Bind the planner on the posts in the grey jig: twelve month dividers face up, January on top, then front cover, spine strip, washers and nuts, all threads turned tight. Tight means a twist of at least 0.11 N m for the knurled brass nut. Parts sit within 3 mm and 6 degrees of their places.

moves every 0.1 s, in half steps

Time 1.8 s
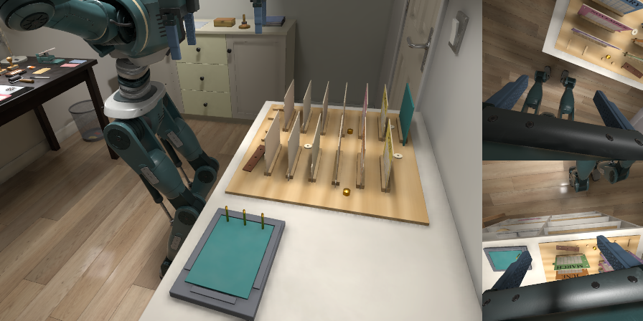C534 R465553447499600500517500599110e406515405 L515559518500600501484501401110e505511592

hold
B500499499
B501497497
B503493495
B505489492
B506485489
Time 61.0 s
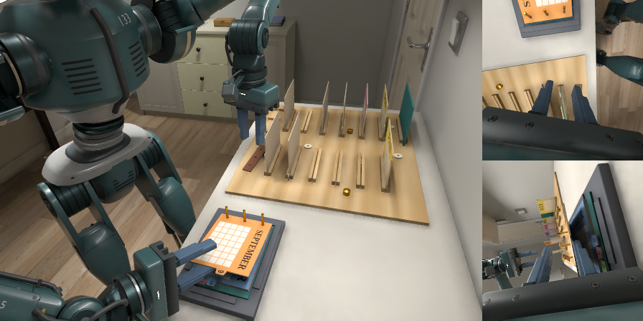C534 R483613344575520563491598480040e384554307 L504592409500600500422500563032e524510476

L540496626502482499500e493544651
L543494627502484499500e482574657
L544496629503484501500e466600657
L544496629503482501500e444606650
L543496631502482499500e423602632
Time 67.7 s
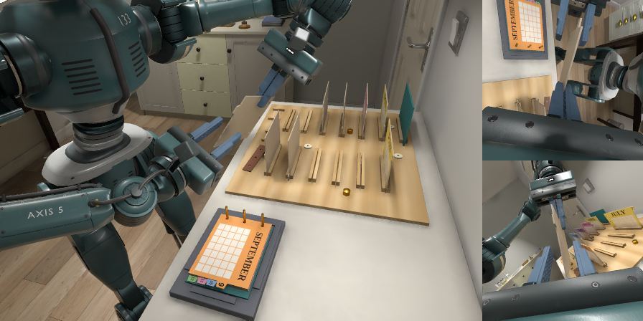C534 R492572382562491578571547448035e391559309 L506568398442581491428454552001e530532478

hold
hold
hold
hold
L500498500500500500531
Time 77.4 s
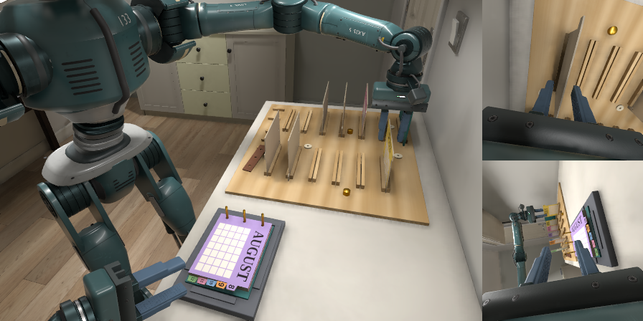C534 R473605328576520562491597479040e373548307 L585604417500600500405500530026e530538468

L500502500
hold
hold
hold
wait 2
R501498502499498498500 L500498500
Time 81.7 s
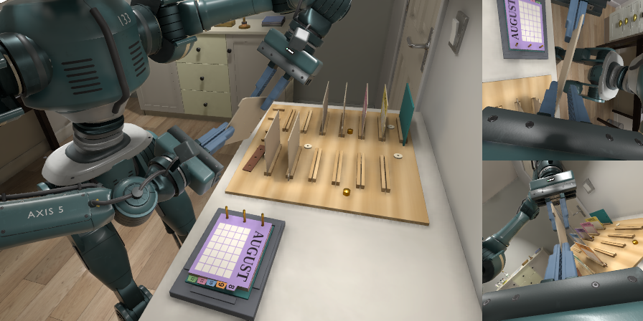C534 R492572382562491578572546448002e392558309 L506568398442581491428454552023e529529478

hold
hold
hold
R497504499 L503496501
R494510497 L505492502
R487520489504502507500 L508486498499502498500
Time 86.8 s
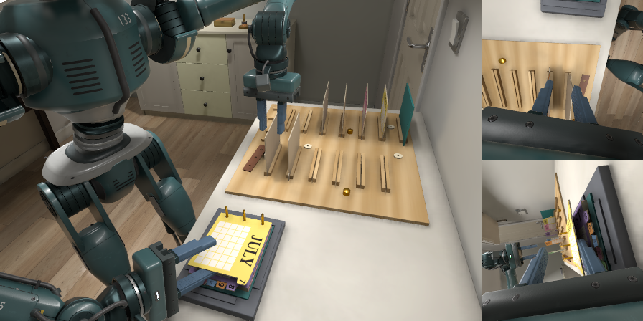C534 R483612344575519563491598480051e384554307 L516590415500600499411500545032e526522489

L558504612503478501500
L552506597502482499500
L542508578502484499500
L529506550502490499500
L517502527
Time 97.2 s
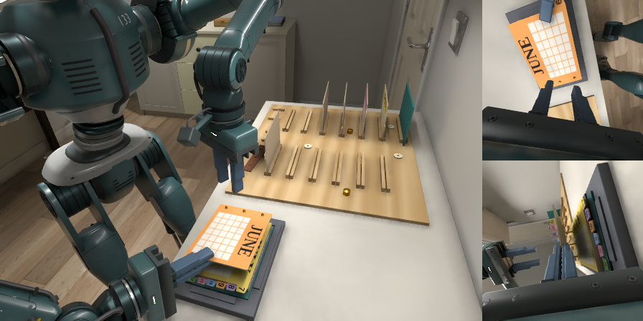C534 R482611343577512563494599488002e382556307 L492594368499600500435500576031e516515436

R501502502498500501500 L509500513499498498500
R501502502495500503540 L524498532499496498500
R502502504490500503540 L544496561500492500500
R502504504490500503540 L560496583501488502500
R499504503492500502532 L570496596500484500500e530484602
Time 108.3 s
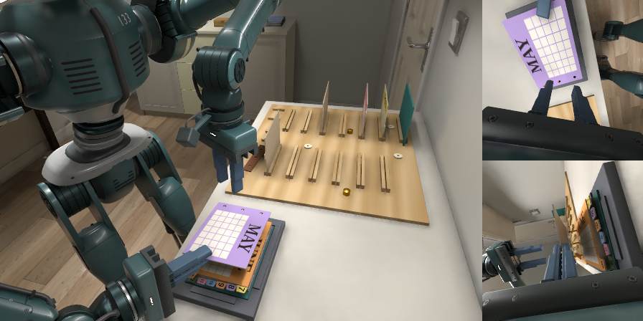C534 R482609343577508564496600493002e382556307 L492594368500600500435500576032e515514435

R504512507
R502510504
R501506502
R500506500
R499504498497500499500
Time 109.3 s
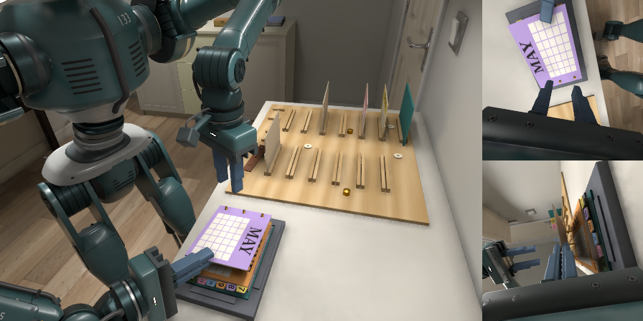C534 R482612344576511564495599489002e383557308 L492594369500600500435500576032e515514435

hold
R502500499496500502500 L513500511500498500500
R502500499495500503540 L529498528500496500500
R501500502492500502540 L551498550500492500500e523488556
R500502504490500503537 L572496566500488500500
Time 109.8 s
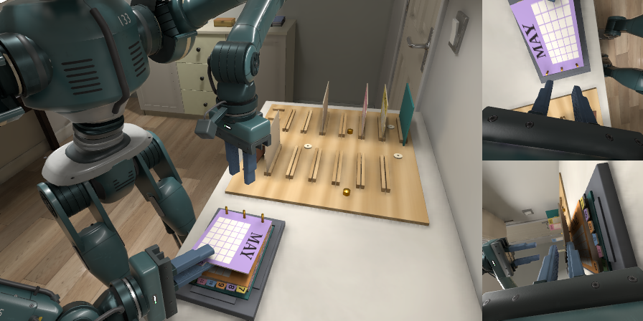C534 R482612344576514563494599485020e383556307 L499594376500600500432500573032e518513442

R501502502492500502500 L584496580500486500500
R501500502495500503500 L589496586500486500500
L593496589500486500500
L593494589500486500500
L591494590502486499500
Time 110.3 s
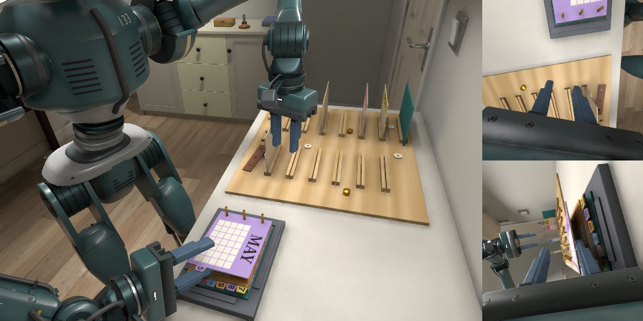C534 R482612344576518563492598482043e382554307 L522592399499600499423500564032e525514468

L590496588502486499500e503508587
L591496585502486499500e500512584
L592496587500484500500e500530584
L591496590500484500500e497536579
L590496588502486499500e492532570
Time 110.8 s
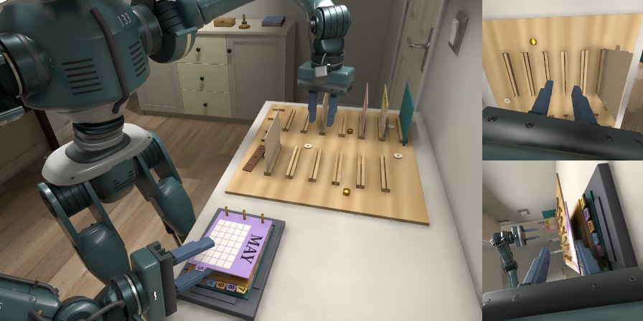C534 R482612344576518563492598482043e382554307 L546591422499600500415500553032e525520491

R498500496 L590494588502486499500e493536558
R495500491 L590496588502486499500
R490500481 L593498589500486500500
R481500469 L593498589499486498500
R476498459e486490499 L589502586499488498500
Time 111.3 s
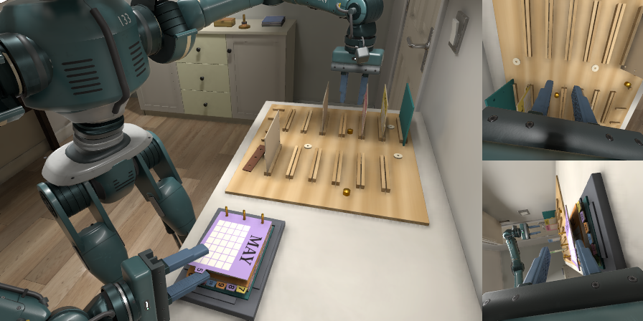C534 R479612339576518563492598482043e381554307 L569590445500600499409500542032e523527503

R473490453500500500497e487486498 L589502586502488499500
R475480454e483480498 L590504588502488499500
R477470458e478476498 L589506586502488499500
R481468469 L586506581499490498500
R487474480 L578506574499490498500
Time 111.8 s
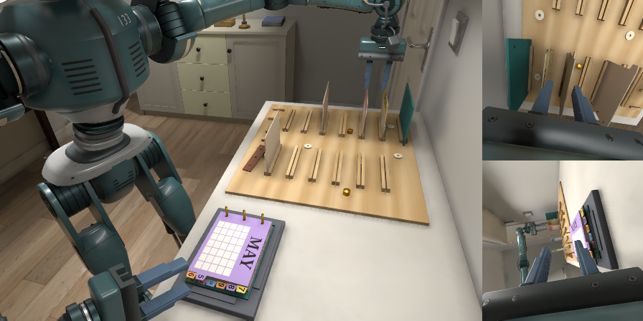C534 R474606329576518562492598482040e375549307 L592591468499600499406500533032e524530501

R494486489 L560504556
R497494495 L539502536502496499500
R499498498 L521502514
hold
hold
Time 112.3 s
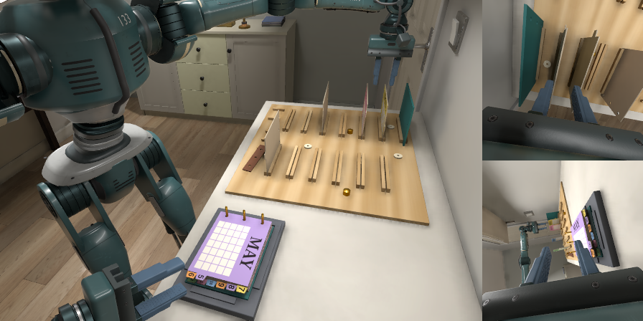C534 R473604328576518562492598482040e374547307 L599592475500600500405500530032e527532494

hold
L504506498
L508514498
L513526495
L515536494
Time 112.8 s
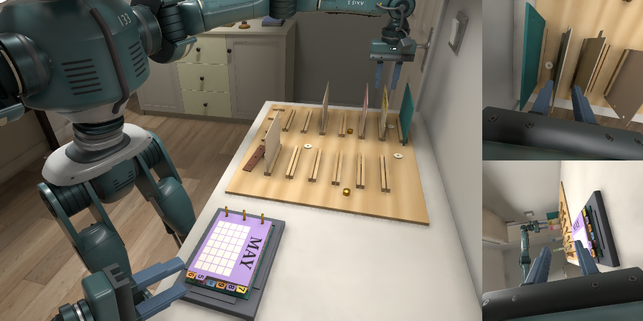C534 R473604328576518562492598482040e374547307 L601596474500600500405500530032e528534492

L512542493
L508540498
L504530498
L502518499500502500468
L502508499
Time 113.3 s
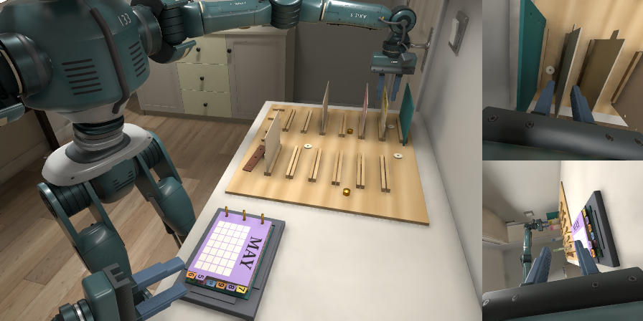C534 R473604328576518563492598482040e374547307 L603604474500600500405500531023e529539486

L500502500500500500500
hold
hold
hold
R501498502499500498500
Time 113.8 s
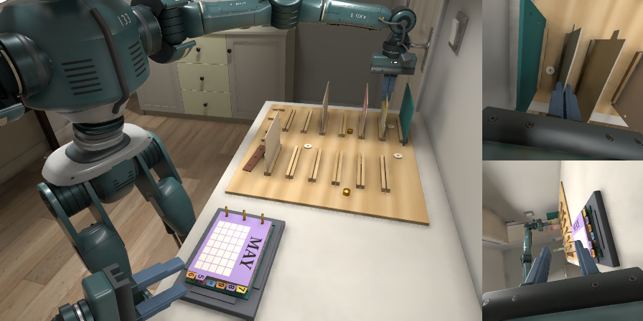C534 R473604328576518563492598482040e374547307 L603604474500600500405500531001e529539486

R502494508498500496500 L500492500
R505486513496498493500 L497482495
R510472527492496486500 L492472477
R511462537487494480500 L486468453499502503500
R513456545485494476500 L475472420498502505500
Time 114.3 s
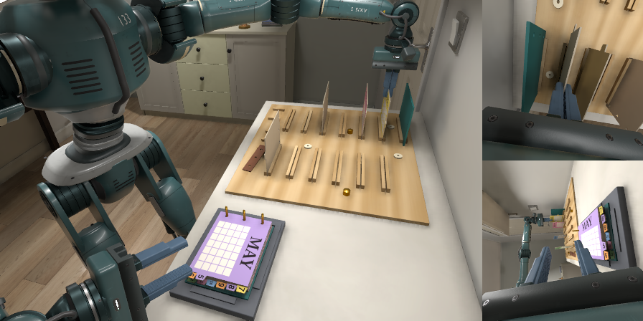C534 R475598334576513564504597475040e373547307 L601598467499600500405499531001e529536487

R515452549484494474500 L468478394498502508500
R515452549484494474500 L464482381498502508500
R515452549484494474500 L461482380498504508500e500482450
R515452549484492474500 L453480387496504509500
R516454551484492474500 L440478396495504512500
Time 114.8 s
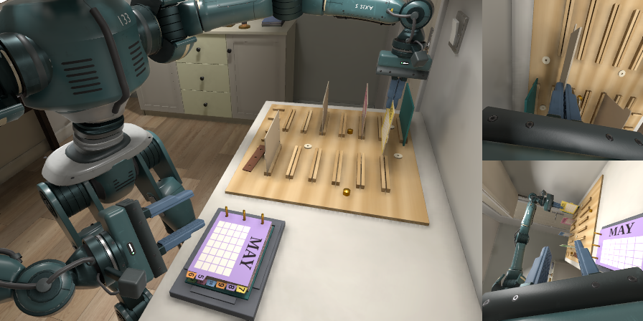C534 R479587346574506567526589463040e372547307 L592593440492600498406494534001e530532476

R515460549484494474500e511502499 L419472421495506516500
R513466550486494474500e515504499 L400464440495508521500
R513472550486494474500 L387462458494508523500
R516478551484494474500 L380460462494508523500
R515484549484494474500 L377458466494508526500
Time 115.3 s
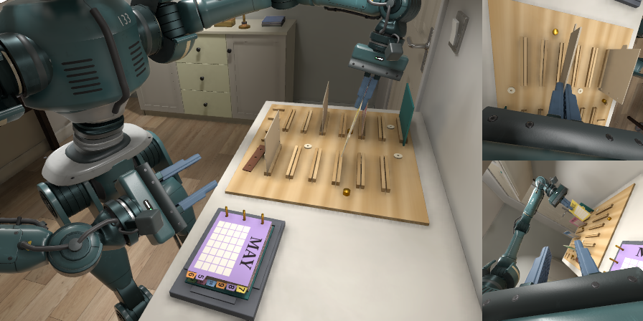C534 R483578360570498571550573453040e376549307 L563584422473596494411478541001e528526482

R513484550484492474500 L376456467494508526500
R513484550484494474500 L375458465494508526500e494484519
R514484547485494476500 L377458466495508525500
R514484547486494478500 L376456464494508526500
R516486546487494480500 L377458466494508526500
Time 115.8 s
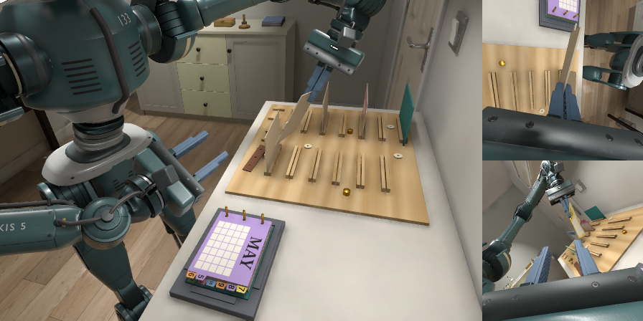C534 R487574373565493576567553448040e383554307 L530572413452587492421461548001e527523486

R517488541491496482500 L387464463494508523500
R518492534494498489500 L400472458496506518500
R520494528 L417484451498504513500
R519498524e526500502 L440494451498502508500
R516498517500500500500 L460500460e501492468
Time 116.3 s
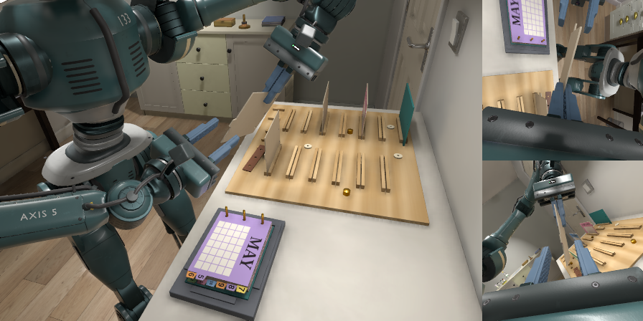C534 R491572381563491577571546448040e390557308 L508568401442581492428454552001e527521481

R510498510 L476502472e499490478
R503500505 L488500486
hold
L502500499
hold
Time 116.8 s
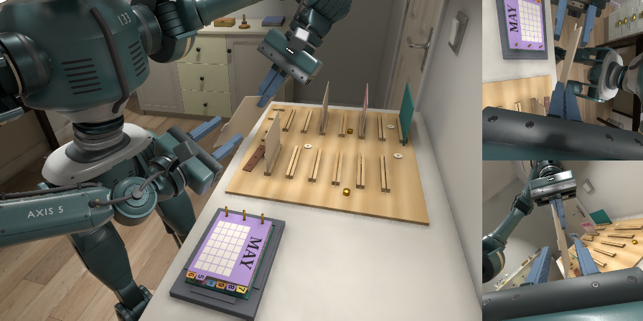C534 R492572382563491577571546447040e392557309 L506568398442581491428454552001e527520477

R500500500500500500460
hold
hold
hold
hold
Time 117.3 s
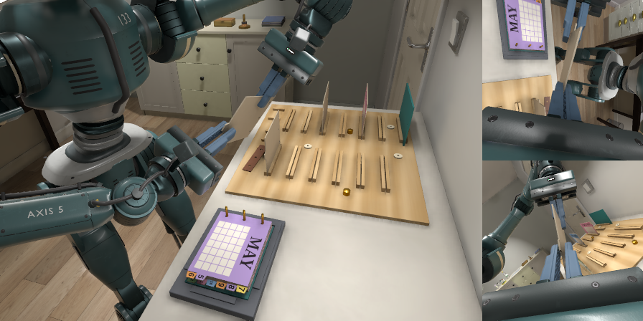C534 R492572382563491577571546447005e392557309 L506568398441581491428454552001e527520477

hold
hold
hold
L498500501500500500531
hold
hold
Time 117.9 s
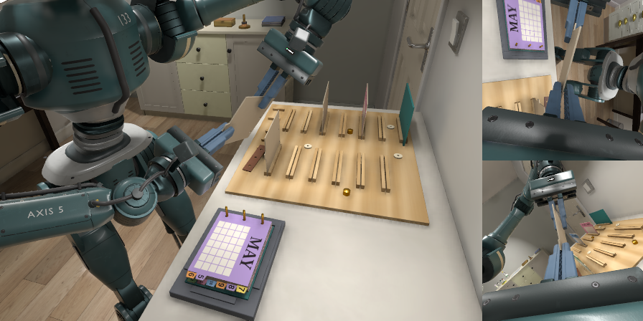C534 R492572382563491577571546447002e392557309 L506568398442581491428454552012e527520478

hold
hold
hold
L502500499
R497504499 L504496500
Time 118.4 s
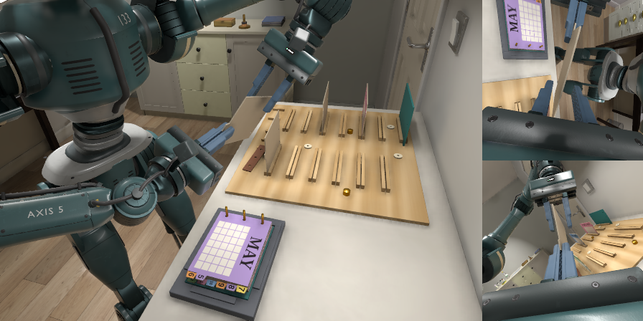C534 R492572382563491577571546447002e392557309 L506568398442581491428454552032e527520477

R494508497 L505492502
R487520489506500506500 L508486498499500498500
R483530473510502515500 L509484495500502496500
R481542442523506531500 L501492486500506491500
R477552415534510547500 L490504473500508484500
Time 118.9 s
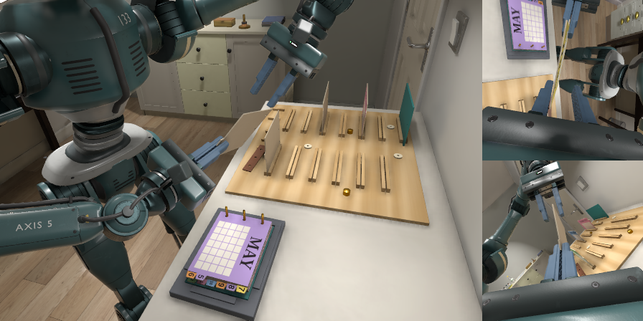C534 R489578376565492575564559451002e387558308 L508565397444582492428456554032e527518476

R476560395545512558500 L479514461499512478500
R475562386547512563500 L472522456499514473500
R478564391546512561500e479470495 L469528451499514469500
R481562406540510553500 L470534448499514469500
R484560427532508542500 L468550445498516467500
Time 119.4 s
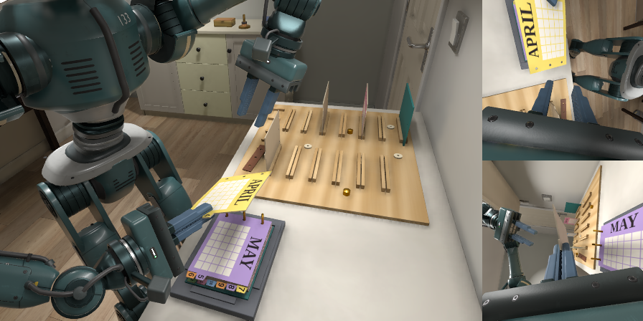C534 R483594349575502566517596477002e379552307 L501571386465594498426474563032e524513462

R488560443524506532500 L465570439499518464500
R493552461517504523500 L462584437498518462500
R495540473511504517500 L464588437499518464500
R497524486507502510500 L472570452498514471500
R498510492 L481546469499510480500
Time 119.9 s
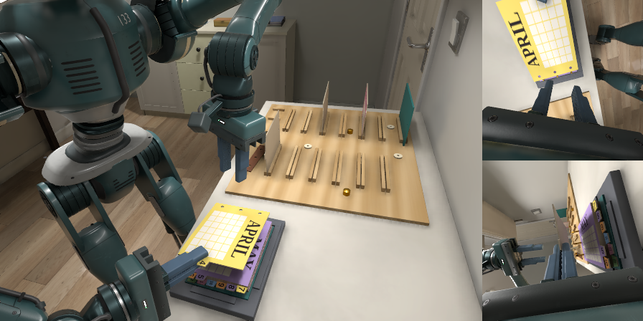C534 R481606339576508564497600492002e381554307 L493591370495600501433496574032e516513438

R501502497501500502500 L492522486
hold
R501500502
hold
hold
hold
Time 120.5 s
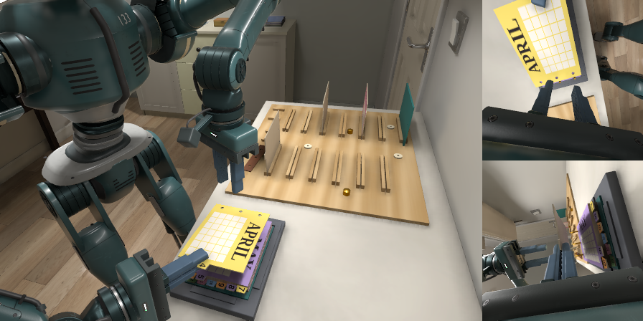C534 R481606339576508564496600492002e381554307 L492594368499600500434500576032e515513435

R502504508
R504508516
R506512520499500498500 L499500498
R505516518
R503514514
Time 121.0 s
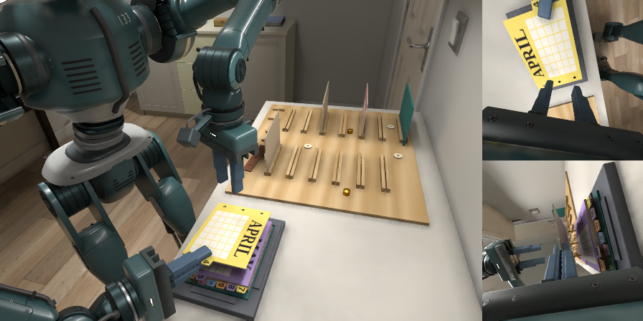C534 R482609342576508564497600492002e382556308 L492594368499600500434500576032e515513435

R502512508
R502508504
R501506502
R500506500498500501500
hold
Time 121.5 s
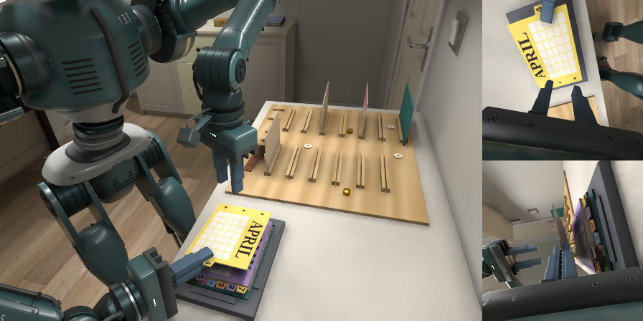C534 R482611343576508564497600491002e383557308 L492594368499600500434499576032e515513435

R499504498496500502500e504492498
R500504500495500503500e505488497
hold
hold
hold
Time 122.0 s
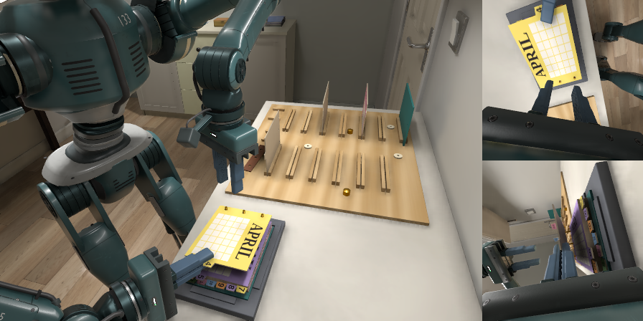C534 R482612343576511564495599489002e384556307 L492594368499600500434499576032e515514435

R500500500496500500500 L506498520499496498500
R501500502494500501537 L514498543499492498500
R501502502492500502500 L524496575500484500500
R501502502493500504500 L533494600500478500500
R501502502495500503500 L538492618500474500500e526472613
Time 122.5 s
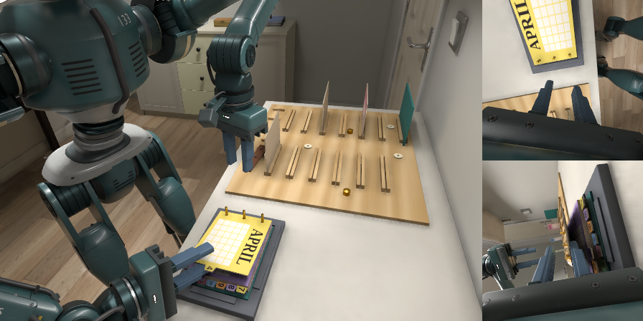C534 R482612344576516563494598483030e383554307 L497593385500600499425501566032e520510449

L540492626500474500500
L541490628503474501500
L542492629503472501500
L541494628502474499500
L540496630502474499500
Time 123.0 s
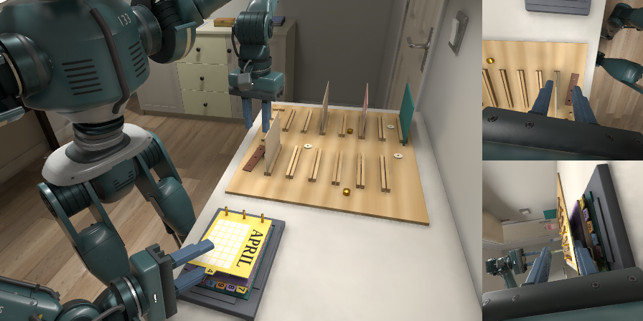C534 R482612344576516563493598483039e383554307 L507591419500600499412500547032e522509485

L541500628503476501500e486582660
L540506626503478501500e474618659
R499500498 L536510610502482499500e460608628
R496500493 L528508587502484499500e454578593
R487500480 L518504554e467546554
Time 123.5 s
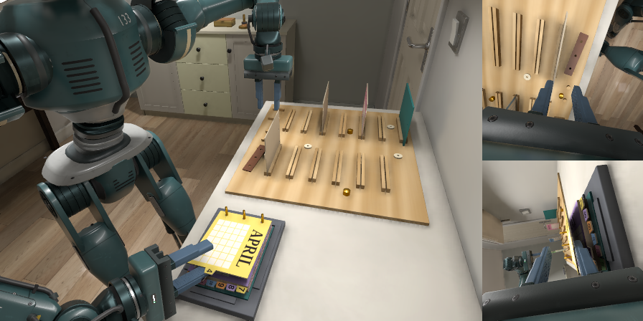C534 R481612343576516563494598483039e383554307 L515592446499600499405500531032e514532520

R480500467 L512502527502496499500
R476496456
R475490452
R474478455
R477468460
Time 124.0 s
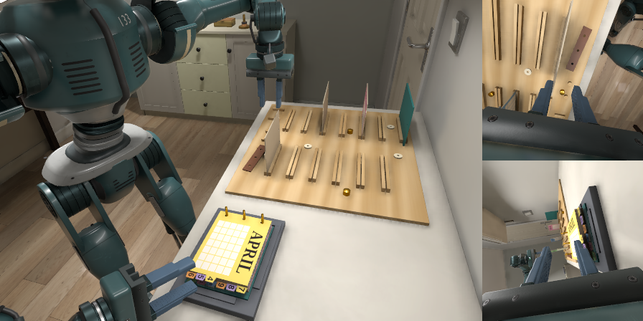C534 R475609331576516563493598483039e378551307 L516592448500600499405500530032e511535523

R481468469
R490476481
R494488492
hold
R500500500
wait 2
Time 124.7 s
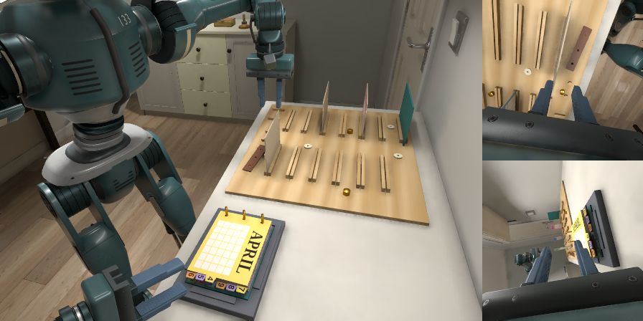C534 R473605328576516563493598483039e375548307 L516592448500600500405500530032e511535523

hold
L504506500
L508514498
L513526495
L515534494
L513540495
